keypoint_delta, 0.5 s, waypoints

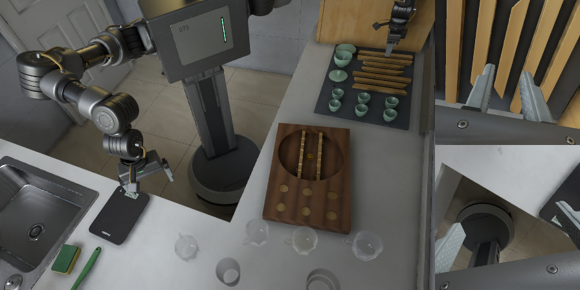R -314 713 435, 0 100 0, -94 0 -35, 110. L 666 908 1172, 0 100 0, 40 0 92, 31. Base. Camera 1010, -12 78 61, 99 16 0

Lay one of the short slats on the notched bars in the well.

R500500500 L499570500 B500500500
